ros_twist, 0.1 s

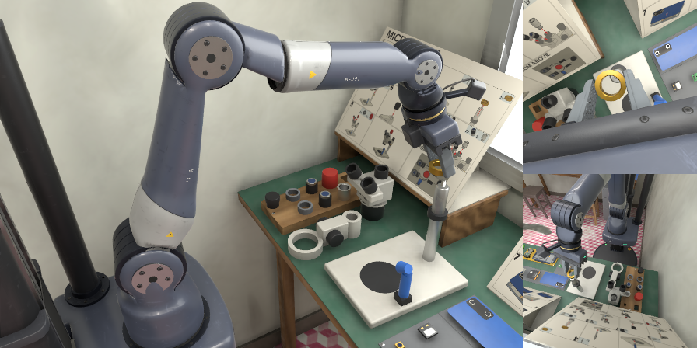R 602 -99 261, 37 -9 -92, -23 -97 0, 39. Base. Camera -2 -611 766, 34 75 -57, 89 -45 -6

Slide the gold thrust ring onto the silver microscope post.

twist: {linear: {x: 0.006, y: -0.013, z: -0.069}, angular: {x: 0.00, y: 0.00, z: 0.00}}
gripper: {position: 0.029}
cmd_vel: {linear: {x: 0.000, y: 0.000}, angular: {z: 0.00}}
